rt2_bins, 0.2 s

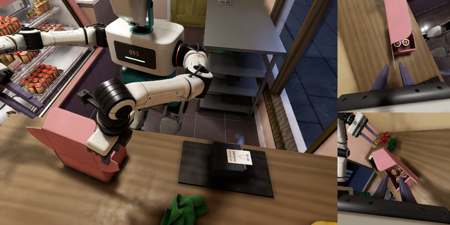R 556 -156 264, -9 78 -62, 54 -49 -68, 36. L 590 175 253, -1 -28 -96, -100 -1 1, 36. Base. Camera 811 452 767, -63 -27 -73, -40 91 1

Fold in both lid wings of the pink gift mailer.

0 137 121 125 92 95 181 183 128 128 128 128 128 128 184 128 128 128
